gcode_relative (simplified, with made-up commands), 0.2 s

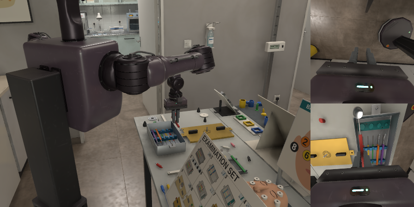R 539 -97 131, 1 0 -100, -73 68 -1, 8. L 453 349 165, 1 0 -100, -70 -71 -1, 24. Base. Camera -484 -684 709, 76 53 -38, 56 -83 -3

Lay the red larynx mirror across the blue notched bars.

T1 G91 G1 X1.9 Y-0.8 Z-1.2 A0.0 B0.0 C0.0 S0.0
T2 G91 G1 X2.1 Y-0.7 Z-0.7 A0.0 B0.1 C0.0 S24.1
M100 (base) -0.5 0.5 0.0
